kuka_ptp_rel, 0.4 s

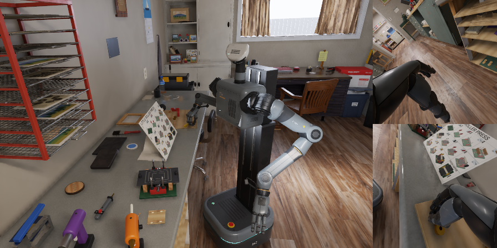R joints -48 3 58 128 77 -86 -63, 106 -513 774, 0 -1 -100, 97 23 0, 12, tips 17 33 124, 25 60 125, 6 62 125, -13 40 67. L joints -53 37 -9 116 -21 -43 84, 239 435 634, 0 0 -100, -71 -70 0, 96, tips 17 13 122, 29 -106 123, 6 -107 125, -18 -107 121. Torso joints 604. Base. Camera 902 1078 1568, -38 -83 -41, -90 43 -4

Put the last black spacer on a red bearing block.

R: PTP_REL {A1 -0.28, A2 0.27, A3 0.69, A4 0.83, A5 0.71, A6 -0.55, A7 0.82}
R: GRIP(0.0)
R: SET_thumb({thumb_x 0.8, thumb_y 12.3, thumb_z -2.7})
R: SET_index({index_x -0.3, index_y 0.0, index_z -0.7})
R: SET_middle({middle_x 0.0, middle_y -6.2, middle_z -1.0})
R: SET_ring({ring_x 0.1, ring_y 0.0, ring_z -2.6})
